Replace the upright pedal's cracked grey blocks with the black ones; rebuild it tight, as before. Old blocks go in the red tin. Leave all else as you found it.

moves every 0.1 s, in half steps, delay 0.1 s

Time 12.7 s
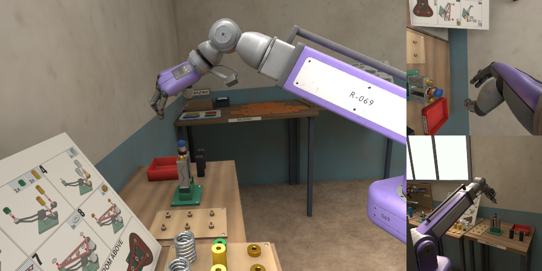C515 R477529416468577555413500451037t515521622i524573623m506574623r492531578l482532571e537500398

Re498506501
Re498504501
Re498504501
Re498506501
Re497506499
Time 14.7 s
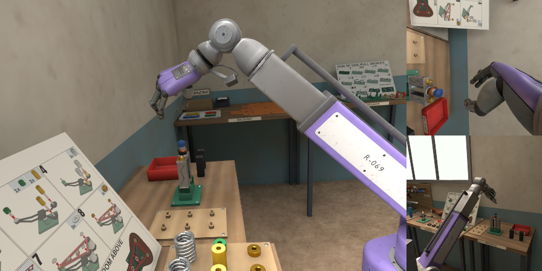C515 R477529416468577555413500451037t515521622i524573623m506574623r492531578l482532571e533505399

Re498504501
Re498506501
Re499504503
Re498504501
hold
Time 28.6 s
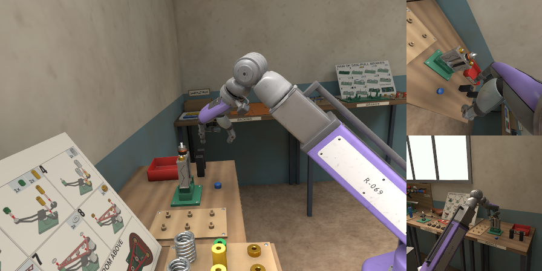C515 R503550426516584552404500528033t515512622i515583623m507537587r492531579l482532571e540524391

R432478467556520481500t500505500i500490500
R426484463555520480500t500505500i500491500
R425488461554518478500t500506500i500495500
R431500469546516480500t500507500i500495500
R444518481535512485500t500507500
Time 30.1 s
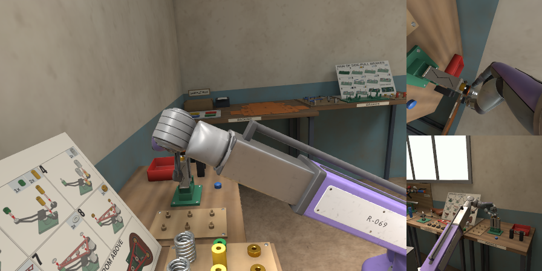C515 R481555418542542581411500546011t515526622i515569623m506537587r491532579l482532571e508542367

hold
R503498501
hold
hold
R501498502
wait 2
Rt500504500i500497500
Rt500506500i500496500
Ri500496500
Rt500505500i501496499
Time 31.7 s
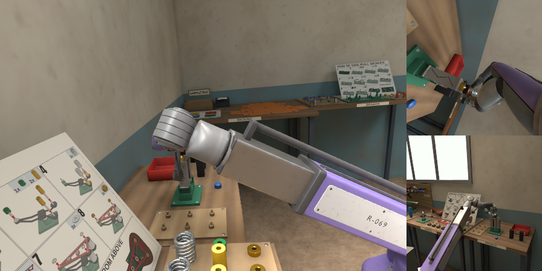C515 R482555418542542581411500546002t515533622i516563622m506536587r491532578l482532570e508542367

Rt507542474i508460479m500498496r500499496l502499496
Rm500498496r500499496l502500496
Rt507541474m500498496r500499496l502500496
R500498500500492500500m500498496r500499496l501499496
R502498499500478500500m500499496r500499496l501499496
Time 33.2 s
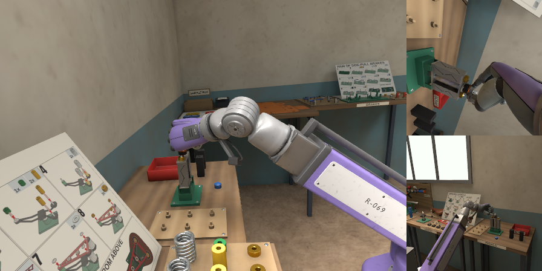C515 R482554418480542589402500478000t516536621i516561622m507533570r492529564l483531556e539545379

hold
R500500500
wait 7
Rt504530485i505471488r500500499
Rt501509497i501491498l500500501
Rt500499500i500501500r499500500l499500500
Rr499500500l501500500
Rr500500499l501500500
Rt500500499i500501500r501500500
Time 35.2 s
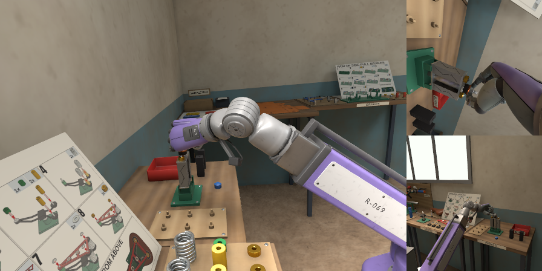C515 R482554418480542589402500478005t516530621i516567622m507533570r493529565l483531555e539544379

R499458498t499496501i499502501m500501510l500499508
R500460500i500503500m500500510r499501509l499500507
R500474500i500501500m500502509l500500506
Rr500502506l500502508
Rm499502504r500501503l500501504
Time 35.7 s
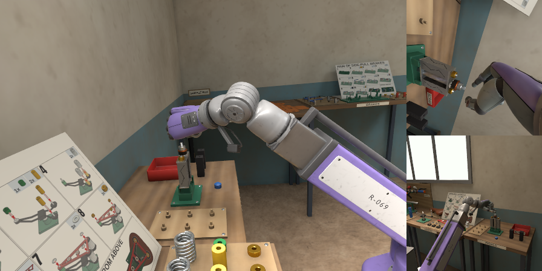C515 R482546418480542589402500478011t515526622i515569623m507534582r491530574l483531565e538538379

Rm499501504r500501503l500501502
Rm500501502l500501502
Rt500498501i500503500m500501502
Rt500490502i501512500m499506509l500500502
Rt500478502i503523499m498528530
Rt500471500i506528497m498549534l500500501
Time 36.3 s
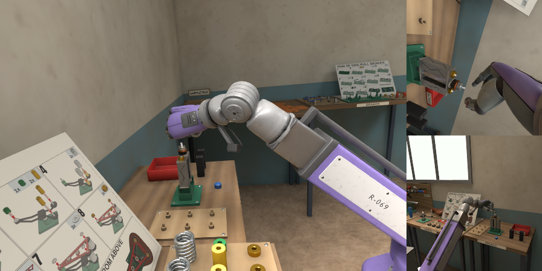C515 R482547418480542589402500478033t515515624i516582623m505545600r492531578l482532570e538538379

Rt500475499i505522496m500557524
Rt500485498i505512497m502539507
Rm502522500
hold
Ri501500500m500501500
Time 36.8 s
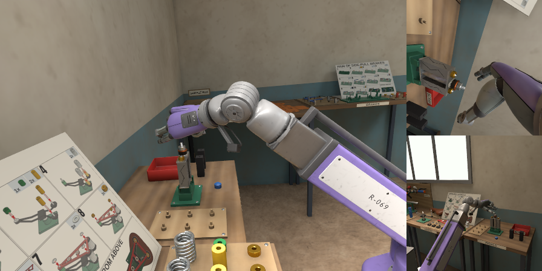C515 R482547418480542589402500478093t515491622i523603619m506603623r492531578l482532570e538538379

R500498504485504496500t500504500i501497501m500494500
R501498511462510492500t500507500i500493502m500490500
R499498516445514489500t500510500i500491503m500489500
R499498516439514490500t500510500i500491502m500489500
R499498516438516493500t500511500i500492502m500489500
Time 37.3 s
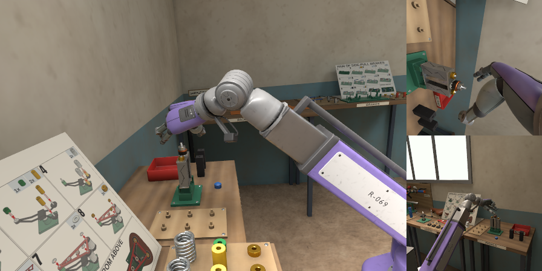C515 R482547419488564576401501484080t515499622i524595622m506593623r492531578l482532570e533527386

R500500518437516494500t500511500i500491501m500489500
R501500520437516495500t500510500i500490501m500489500
R501502520438514497500t500507500i500490500m500489500
R501504520439514499500t500506500i500490500m500489500
R501506520439516499500t500506500i500490500m500495500
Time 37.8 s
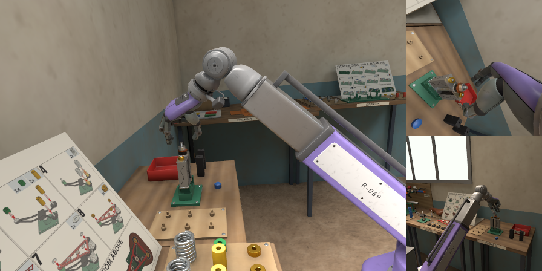C515 R482549422499594535400500497049t515513622i524580623m506575623r492531578l482532570e528517405

R503512519446514500500t500507500i500490500m500495500
R503520514460510500500t500507500i500494500m500496500
R502520508476506501500t500507500i500495500
Rt500504500
R500502500t500505500
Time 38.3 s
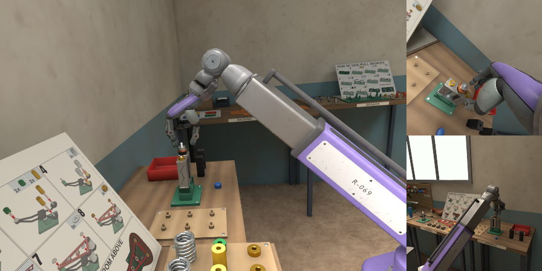C515 R483553424500600500400500506030t515524622i524568623m506567623r492531578l482532570e528519417

Rt500505498i500497499m500497499r500500499
Rt501512497i499493499m500494498r500499496l501500498
R504500500t500501500i500501500m500501500r500500499l500500501
R521500498
R533500490r500500501
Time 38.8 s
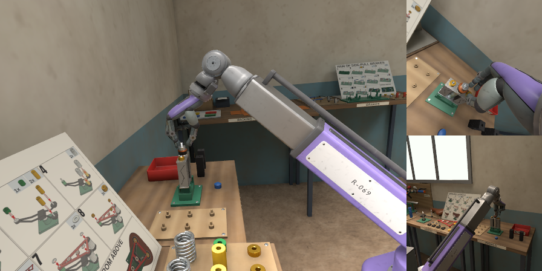C515 R484553424500600500400500506021t515530621i524566623m506566622r492531578l482532570e529519417

R525498456i500501500l500501501
R505498428
R481500436i501490499
R471500474i500487499m501497499
R478500531i500496500m501489498
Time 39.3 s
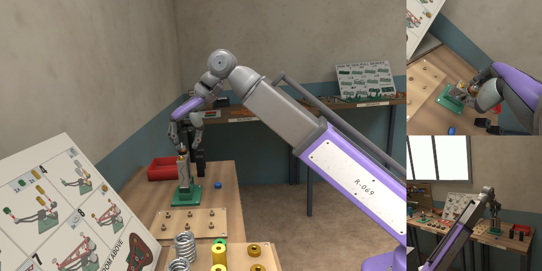C515 R484553414500600501400500507028t515528622i524568623m505573624r492531578l482532570e529520409

R496498569i500501500m501496499
R521498556i500502500m501499500
R536498514
R526498458m500501500
R505500428
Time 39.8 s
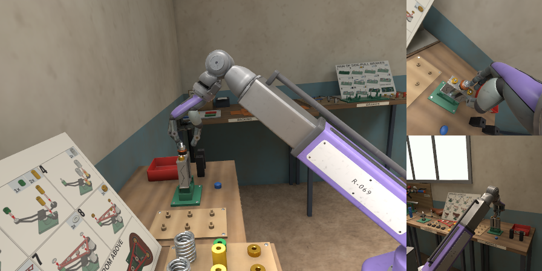C515 R487553423500600500400500506027t515528622i523573623m506566623r492531578l482532570e532519415

R481500436i501490499
R471500472i500487499
R479500530i500496500m501490498
R496498569i500500501m500496499
R521498556i500502500m500499500
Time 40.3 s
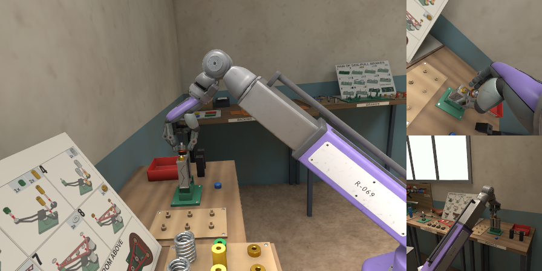C515 R483553418500600501400500506023t515528622i524565623m506567623r492531578l482532570e528519415

R534498514i500501500
R527498460
R505500428i500497499
R481500434i501490498
R471498472i500487498
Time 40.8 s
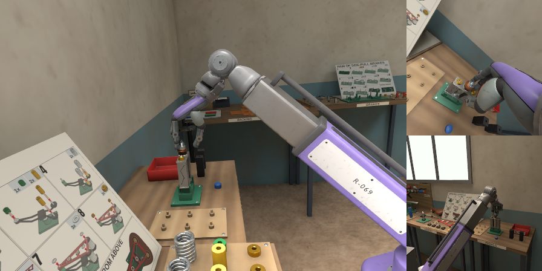C515 R486553417500600501400500507030t515528622i524572624m504574624r492531578l482532570e531519410

R478500529i500496500m501491498
R498500568i500500501m501496499
R521500556i500502501m500499500
R535498516
R524498459m500501500
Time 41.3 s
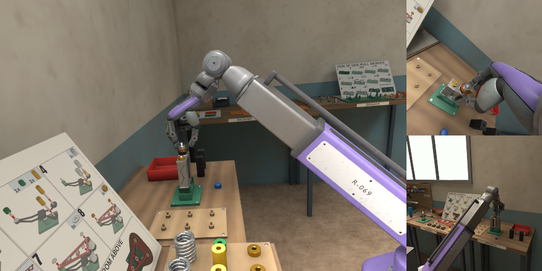C515 R485553423500600500400500506024t515528622i524567623m506566623r492531578l482532570e531519417

R505498428
R482498433i501490499
R472498471i499487498
R479500530i500496499m501490498
R496500569i500501500m500496499
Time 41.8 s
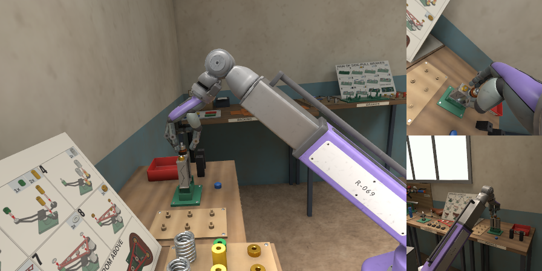C515 R483553415500600501400500506024t515528622i524565623m506569623r492531578l482532570e528519411

R521498556m500499500
R534498514
R526498458
R505500428
R481500434i501491499
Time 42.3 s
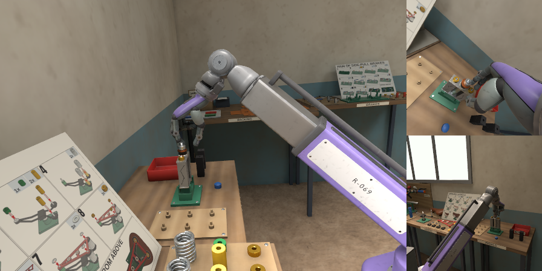C515 R487553420500600500400500507030t515528622i523579624m506567623r492531578l482532570e532519412

R470498470i500486499
R478500527i500495500m502490498
R498500568i501500500
R522500558i500502500m500499500
R535498516m500501500
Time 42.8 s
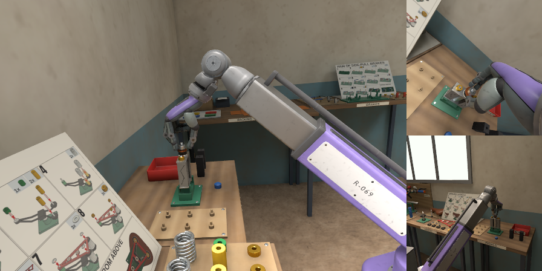C515 R483553422500600500400500506023t515528622i524566623m506566623r492531578l482532570e529519417

R526498458
R507498428
R482498433i501491499
R471498472i500486498m501498499
R477500529i500495499m501489497
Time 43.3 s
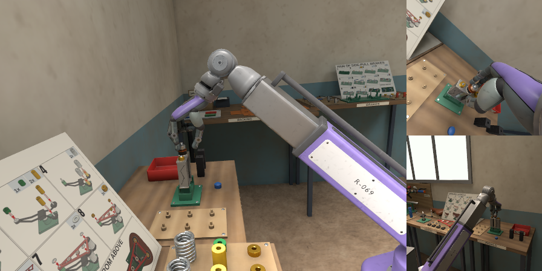C515 R484553414500600501400500506026t515528622i524566623m506570624r492531578l482532570e529519409

R492500569i500500501m500496499
R502498557i500502501
Rm500501500
hold
Rm500501500
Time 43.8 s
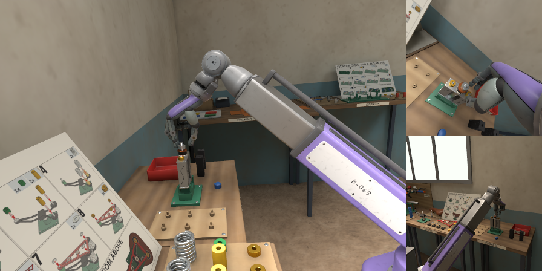C515 R483553424500600500400500506024t515528622i524567623m506567622r492531578l482532570e528519417

hold
R513500498
R530500497
R531500473
R516498438
R493498428i501495499
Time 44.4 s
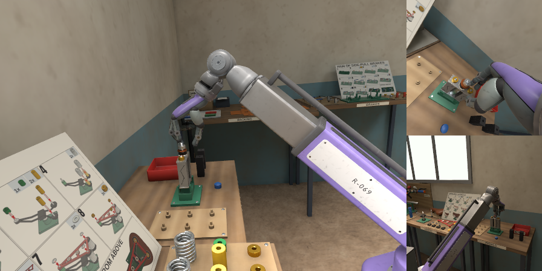C515 R487553422500600501400500507028t515528622i522574624m506567622r492531578l482532570e532519413

R475498450i501487498
R473498500i500492498m502491498
R486500558i500499500m501492499
R508500570498498501500i500502501m500498500
R527500540
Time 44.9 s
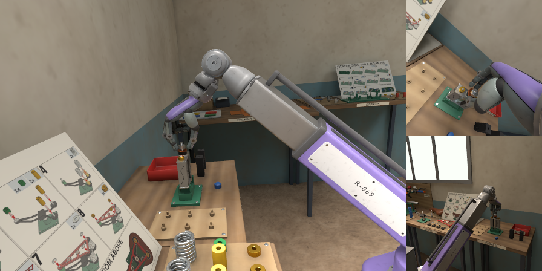C515 R483553421500600500400500506023t515528622i524566623m506566623r492531578l482532570e528519416

R528498484m500501500
R515498437
R493498428
R477498453i501488499
R476500505m501491498
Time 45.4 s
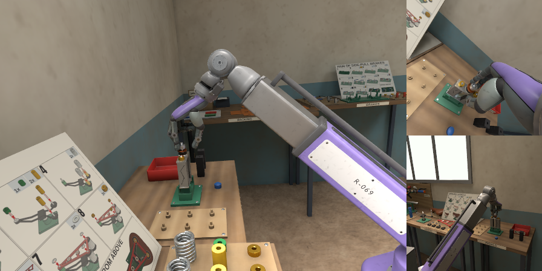C515 R484553414500600500400500506026t515528622i523568623m506571624r492531578l482532570e530519409

R487500560i500499500m500495499
R509498567m500499500
R528498539i500501500
R529498486
R514500437
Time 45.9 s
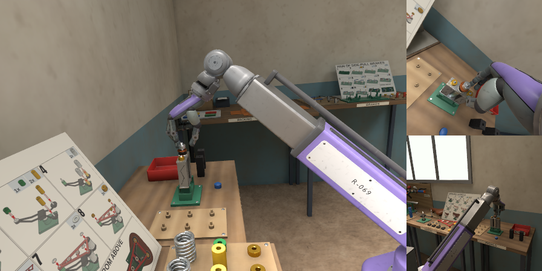C515 R486553423500600500400500506025t515528622i523570623m506567623r492531578l482532570e531519417

R493500428
R477498453i500489499
R477498507m501491498
R487498560i500499500m500495498
R510500569m500499499
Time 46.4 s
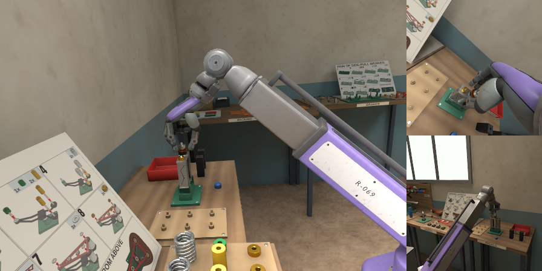C515 R483553416500600500400500505024t515528622i524566623m506567623r492531578l482532570e528519413

R529500539
R528498484m500501501
R514498437
R491498428
R477500453i500489499
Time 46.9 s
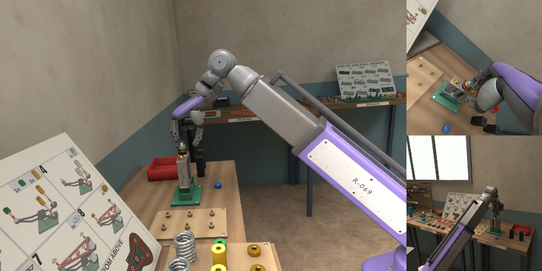C515 R486553418500600500400500506030t515528622i524574624m505572624r492531578l482532570e531519411

R475500495m501491497
R483498529i500499500m500495498
R495498534m500499500
R501498520i500501500
hold
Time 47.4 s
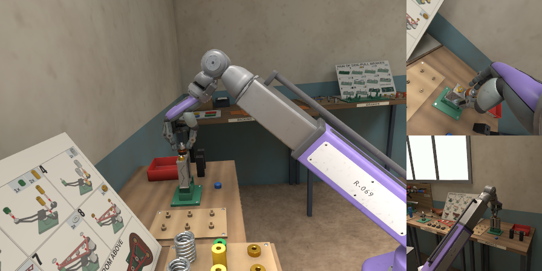C515 R482553418500600500400500505024t515528622i524566623m506567623r492531578l482532570e528519413

hold
Rt500502500i500498500m500497500
Rt500505500i500495500m500494500
hold
Rt500505500i500495499m500494500
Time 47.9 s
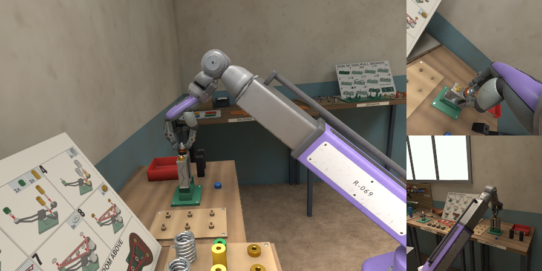C515 R482553419500600500400500505016t515532622i524563623m506562623r492531578l482532570e528519413

Rt500504500i500495499m500494500
Rt499500500m500494500
Rt500505498i499500500m500498498r500500499
Rt501512496i499498500m500496497r500499496l501499497
Rt501513495i499497499l502499496
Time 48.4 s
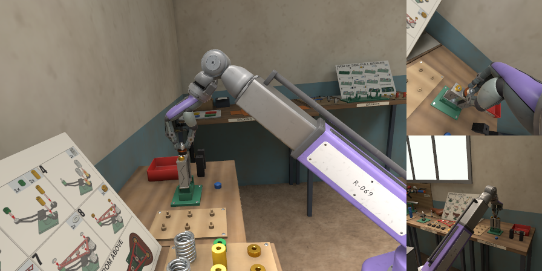C515 R482553419500600500400500505012t515534622i523561623m506559623r492531577l482532569e528519413

R500496500t501511496i499496499m500495498r500499496
R500494500t501511496i499494498m500493497r500499496l502499496
R500494500r500499496l501499496
R500496500r500499496l501499496
R500496500t501512496i499495499r500499496l501499496
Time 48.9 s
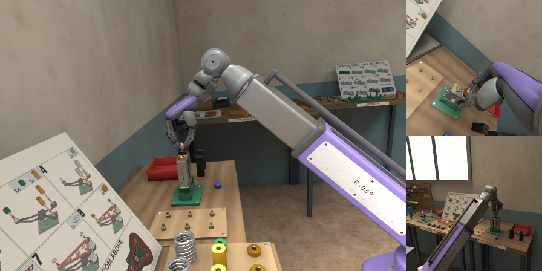C515 R482552419500600500400500505011t515534622i523561622m507559623r492529572l483530563e528518413

R500496500m499493497r500499496
R500496500i499494499r500499496l500500498
R500494500t501513495r500499496l500501498
R500488500r500500496
R500482500t501514495m500493497l500501499
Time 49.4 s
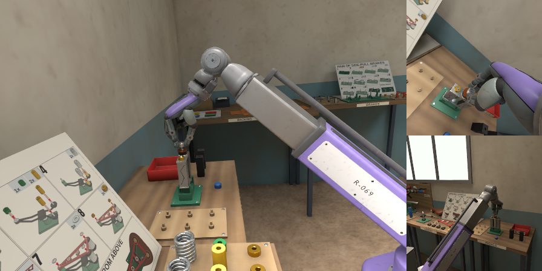C515 R482551419500600500400500505010t515534622i523560622m506558623r492528567l483530558e527517413

R501478502r500500497l500501499
R501476502r500500497
Ri499494499
R502492499
Rt502515494i499493498m499492496r500501498
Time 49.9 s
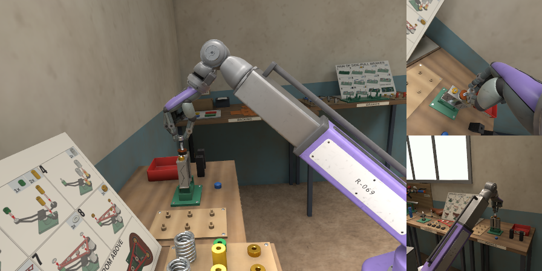C515 R482547419500600500400500505010t515534622i523560622m506559623r492528564l483531556e527514414

hold
Rt502516494
R496500484t501514495m500493497
R489500461
R482506433t501512496i499493499m501494498
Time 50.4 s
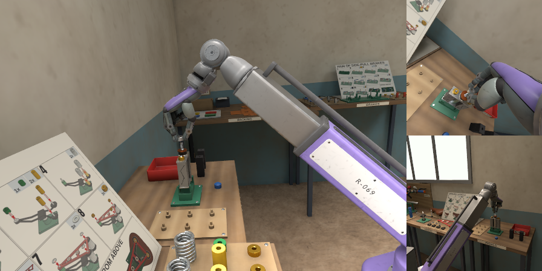C515 R481547416500600500400500505009t516535621i524561622m505558622r493529563l483531556e526514411

R477516413
R471542410t500511496m500494498
R469568419i499494499
R471592436
R474602448
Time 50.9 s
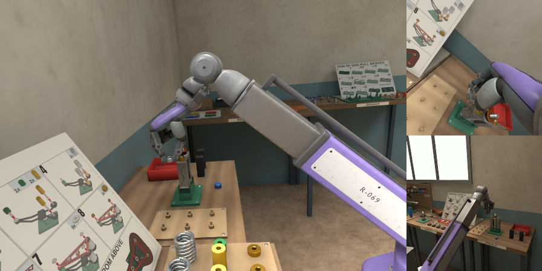C515 R474562395500600500400500506010t515535622i524560622m506558623r493529563l483531556e521525394

R480602465t501511496
R490596480
R497578495
R502558499
R500534500
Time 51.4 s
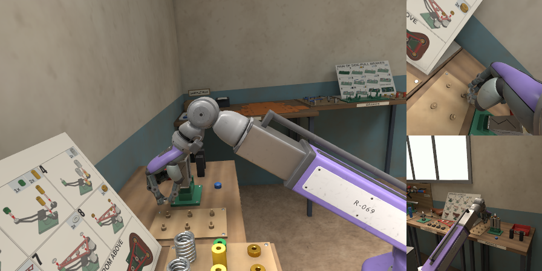C515 R472581391500600500400500505010t515535622i524560622m506558623r493529563l483531556e521544390

R500514500
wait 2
R503500501
R503502501
R503504501
R503506501
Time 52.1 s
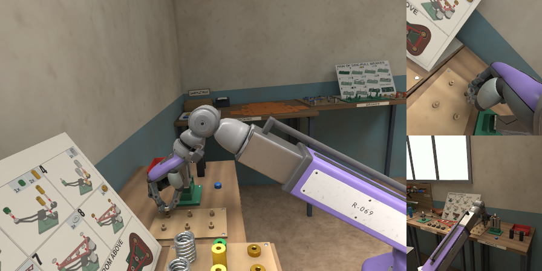C515 R472583391500600500400500505010t515535622i524560622m506558623r493529563l483531556e521546390

R503508501
R502510499
R500510500
R500510500
R501508502t502511496
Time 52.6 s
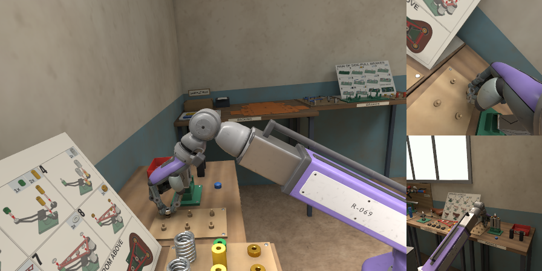C515 R472586391500600500400500505010t515535622i524560622m506558623r493529563l483531556e521548390

hold
hold
Rm500495498
Rt501505498i499498499m500498499r499500500
Rt499500500i500501500m500501500r500499500
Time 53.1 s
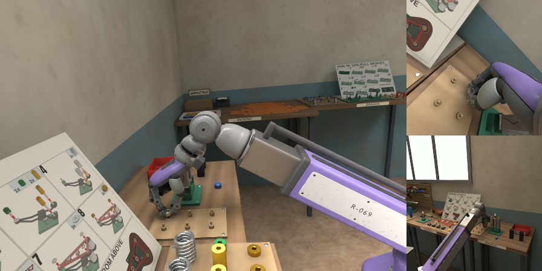C515 R472586391500600500400500505010t516534622i524560622m506558623r492529563l483531556e522549390

Rt500499500r501500500
Rm500501500r500500499
Rt500499500i500501500m500501500
Rt500499500i500502500m500502500r499500500
Rt500495500i500506501m500507500r500500502l500500502
Rt500492500i500508500m500510500r500500503l500500508
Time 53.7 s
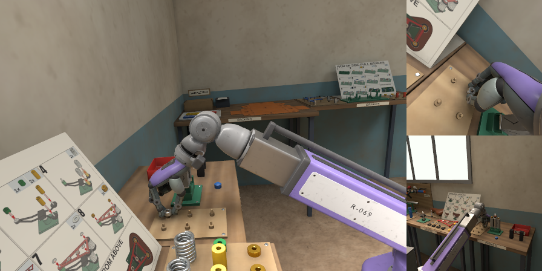C515 R472586391500600500400500505018t515531622i524564623m506562623r492529564l483531557e522549390

Rt500491500i500509500m500510500r499501508l500499508
Rt500495500i499505500l500500505
Rl500500505
Ri500501499r500501503l500500504
Rr500501503l500500504
